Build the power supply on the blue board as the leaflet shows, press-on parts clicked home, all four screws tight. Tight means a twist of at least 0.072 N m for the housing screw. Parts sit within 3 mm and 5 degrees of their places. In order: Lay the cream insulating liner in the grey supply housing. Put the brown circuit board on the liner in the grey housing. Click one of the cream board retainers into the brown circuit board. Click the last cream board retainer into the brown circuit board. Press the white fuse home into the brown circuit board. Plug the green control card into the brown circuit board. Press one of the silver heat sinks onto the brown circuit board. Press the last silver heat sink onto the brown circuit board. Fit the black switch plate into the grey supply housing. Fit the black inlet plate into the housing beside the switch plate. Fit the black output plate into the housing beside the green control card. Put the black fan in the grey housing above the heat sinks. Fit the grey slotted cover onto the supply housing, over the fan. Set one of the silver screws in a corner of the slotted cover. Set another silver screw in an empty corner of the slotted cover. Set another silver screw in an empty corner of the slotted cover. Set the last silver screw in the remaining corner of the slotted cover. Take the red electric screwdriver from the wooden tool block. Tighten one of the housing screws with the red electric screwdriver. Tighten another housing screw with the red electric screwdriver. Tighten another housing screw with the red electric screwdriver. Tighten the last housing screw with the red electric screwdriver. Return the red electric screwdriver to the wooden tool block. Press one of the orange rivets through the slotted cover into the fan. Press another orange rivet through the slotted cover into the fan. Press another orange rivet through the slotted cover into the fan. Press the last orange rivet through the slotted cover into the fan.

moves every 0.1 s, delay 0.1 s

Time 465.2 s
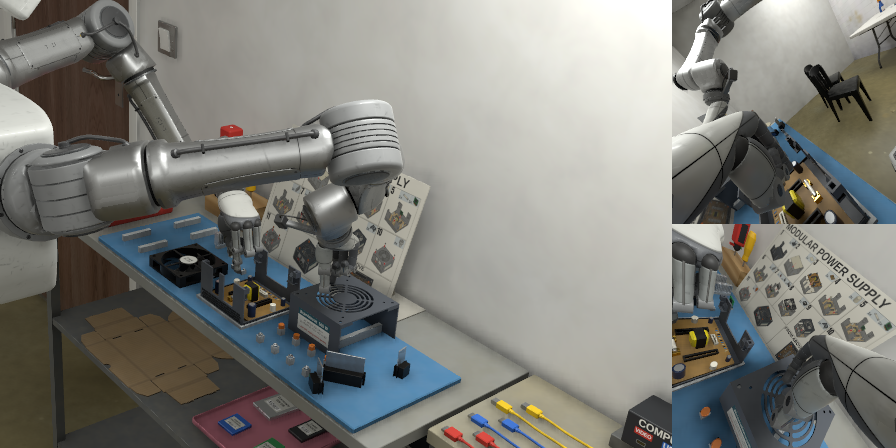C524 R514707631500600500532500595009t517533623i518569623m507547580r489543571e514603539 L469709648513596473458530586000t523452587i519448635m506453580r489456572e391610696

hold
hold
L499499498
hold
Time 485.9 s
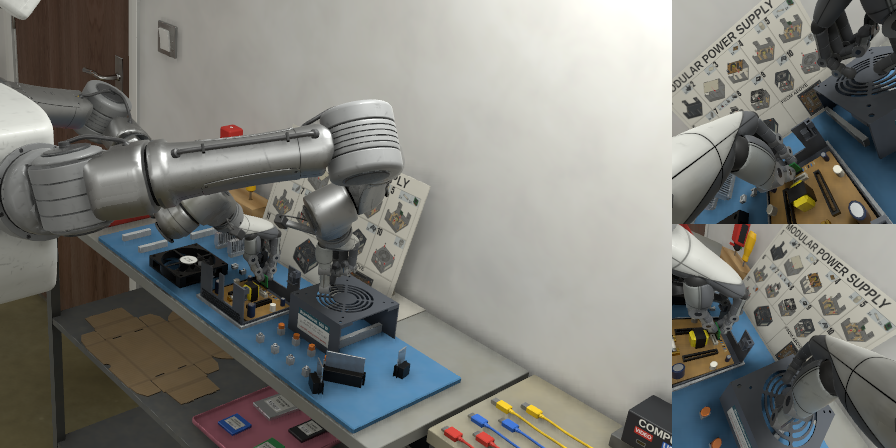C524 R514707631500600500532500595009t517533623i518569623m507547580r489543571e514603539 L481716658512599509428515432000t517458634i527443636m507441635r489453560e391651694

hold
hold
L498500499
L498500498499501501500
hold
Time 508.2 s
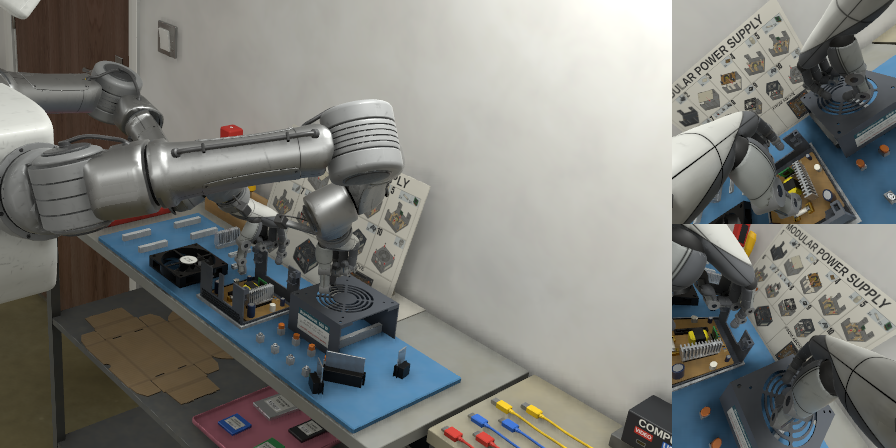C524 R514707631500600500532500595009t517533623i518569623m507547580r489543571e514603539 L481704647500600498425499434046t512492634i516407635m507453580r489456571e397638692

hold
hold
L493494514
L487489530
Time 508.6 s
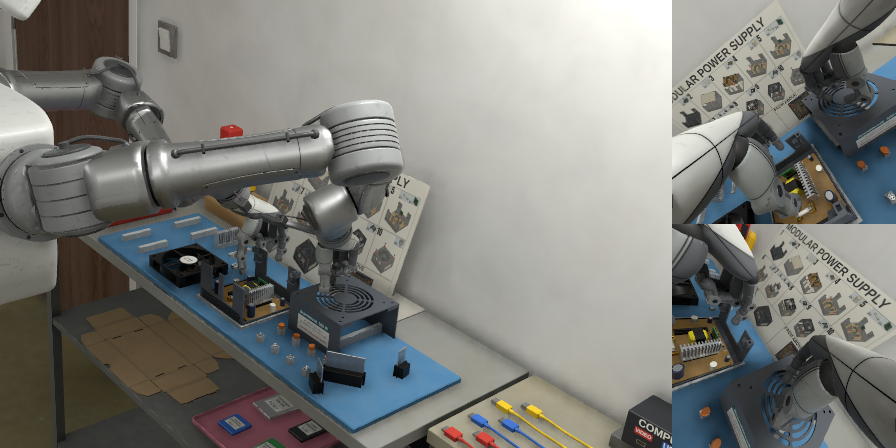C524 R514707631500600500532500595009t517533623i518569623m507547580r489543571e514603539 L480704647500600498425499434046t512492634i516407635m507453580r489456571e397637693

L481493544
L478500550e462492519
L478504553e461493517
L478504553e460494515
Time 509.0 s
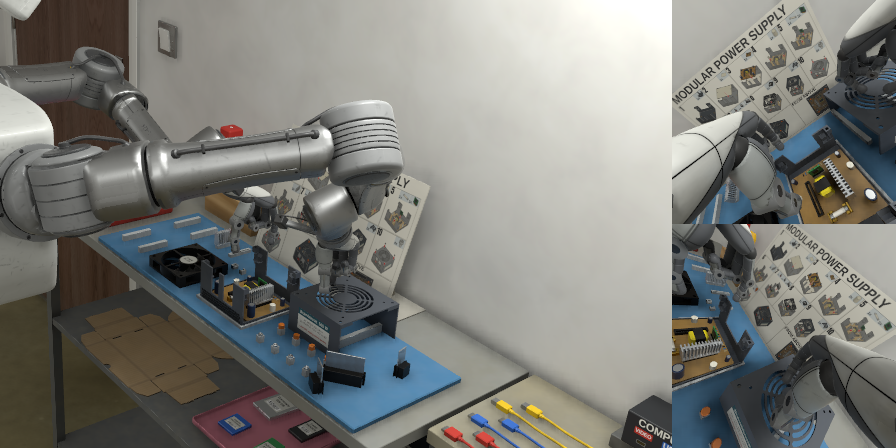C524 R514707631500600500532500595009t517533623i518569623m507547580r489543571e514603539 L475702664500600498425499434046t512492634i516407635m507453580r489456571e384634700

L478505553
L478504553501500500500
L478504552
L478504552e469495506
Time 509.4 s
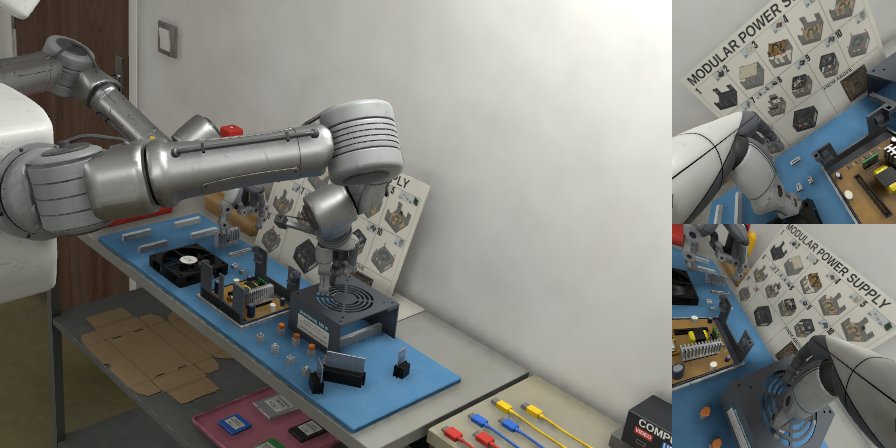C524 R514707631500600500532500595009t517533623i518569623m507547580r489543571e514603539 L467704686500600499425499434046t512492634i516407635m507453580r489456571e368632707

L478505552e472494504
Re500502503 L479505550e476496503
L483509540501500499500e484502502
L488515528
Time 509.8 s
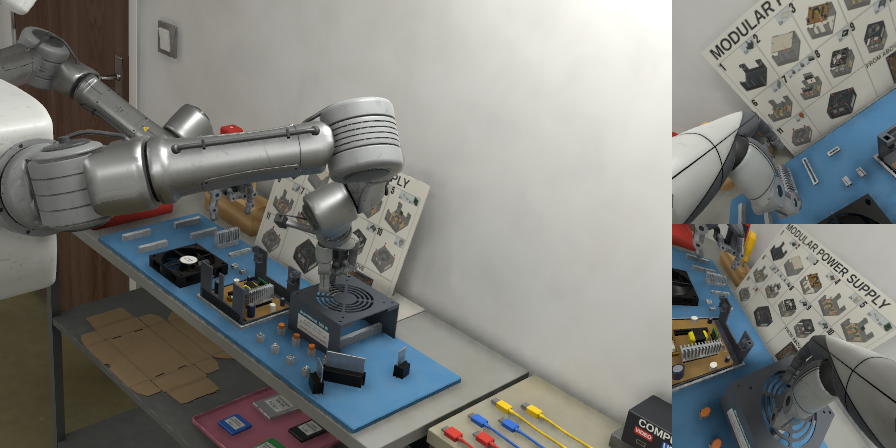C524 R514706631500600500532500595009t517533623i518569623m507547580r489543571e515602539 L459706709499600499425499434046t512492634i516407635m507453580r489456571e355629709

L494519515
L497523504
L499517499
hold
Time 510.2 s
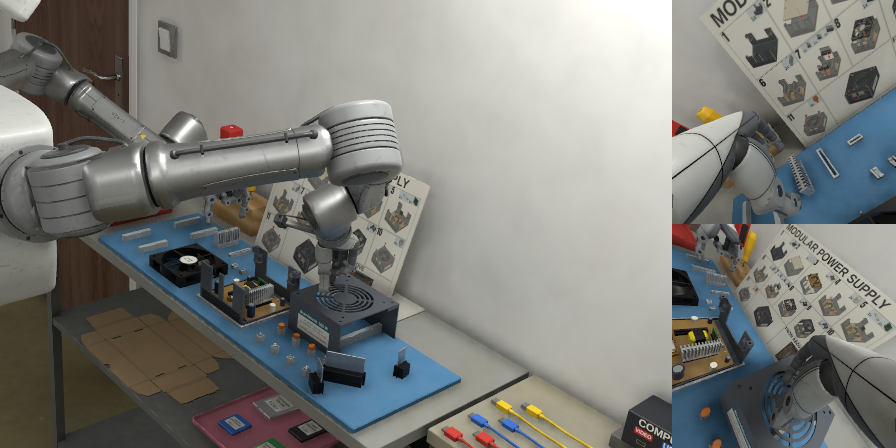C524 R514706631500600500532500595009t517533623i518569623m507547580r489543571e514603538 L456714717500600499425500434046t512492634i516407635m507453580r489456571e352634709

hold
hold
hold
hold
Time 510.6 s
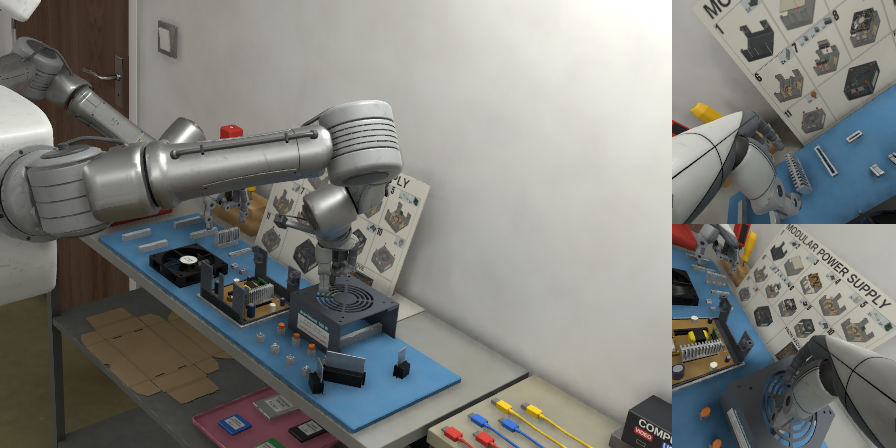C524 R514707631500600500532500595009t517533623i518569623m507547580r489543571e514603538 L456716717500600500425500434046t512492634i516407635m507453580r489456571e352635709

L500499498
hold
L500499498
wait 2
L501506500500499500500
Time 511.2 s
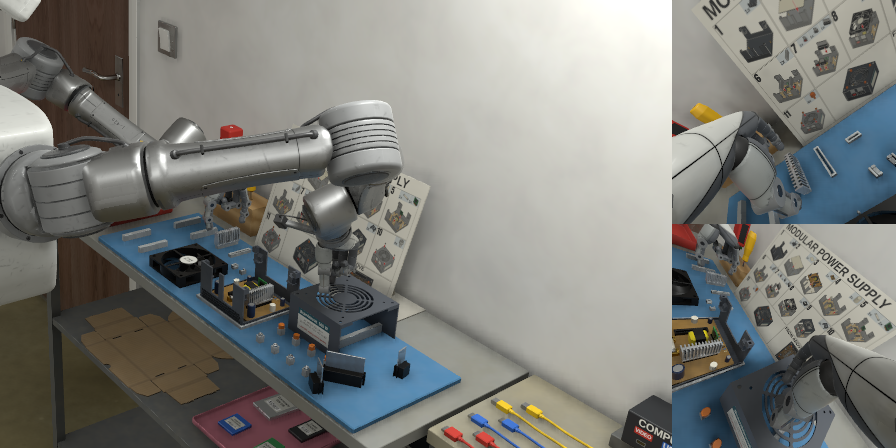C524 R514707631500600500532500595009t517533623i518569623m507547580r489543571e514603538 L456716716500600500425500434046t512492634i516407635m507453580r489456571e352635709

L502512500
L501515499
L500512500
L499507499501500500500
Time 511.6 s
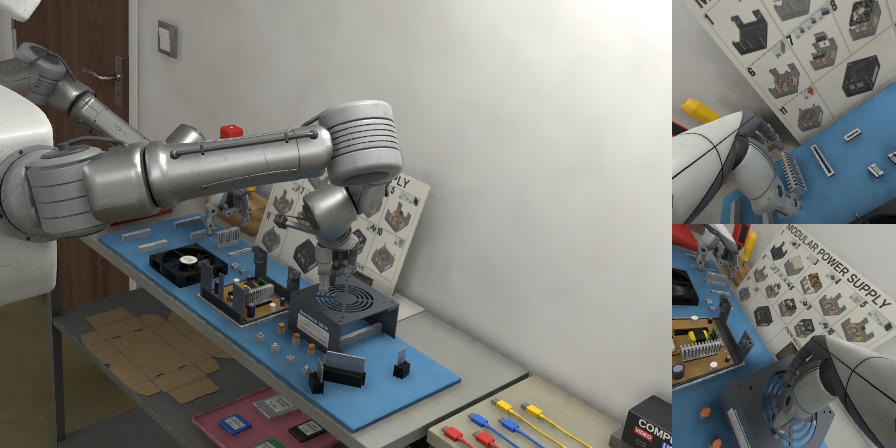C524 R514707631500600500532500595009t517533623i518569623m507547580r489543571e514603538 L457720717500600499425500433046t512492634i516407635m507453580r489456571e354639709

hold
hold
hold
Lt500499500i500503500
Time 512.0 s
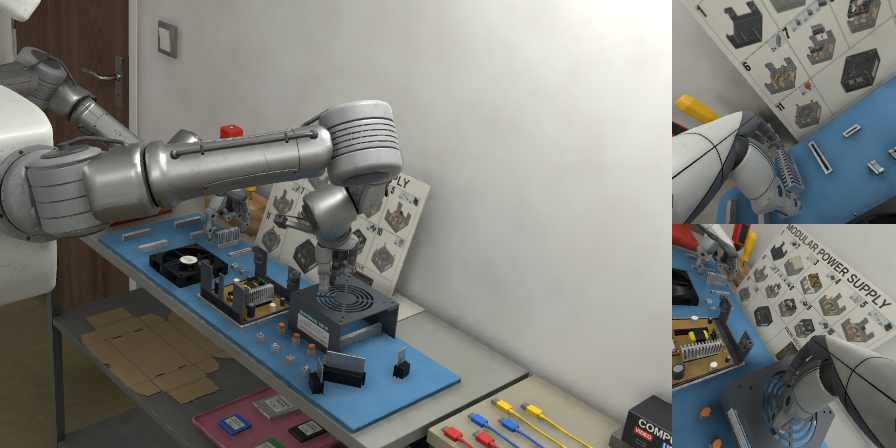C524 R514707631500600500532500595009t517533623i518569623m507547580r489543571e514603538 L457722716500600500425500433046t512492634i516407635m507453580r489456571e354640708

Lt501496500i500506500
Li500506500
Lt501496500i500506500
Lt501496500i500501500
hold
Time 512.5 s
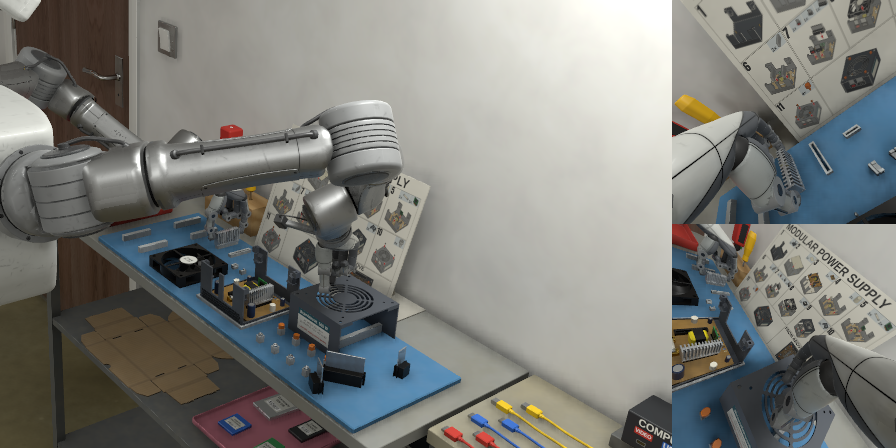C524 R514707631500600500532500595009t517533623i518569623m507547580r489543571e514603538 L457722717500600500425500433039t512488634i516412635m507453580r489456571e354640708

Lt500497500
Lt500496500i501507500m500500499
Lt501484499i502520498m500500497r500500498
Lt502472495i503531494m500500496r500500497
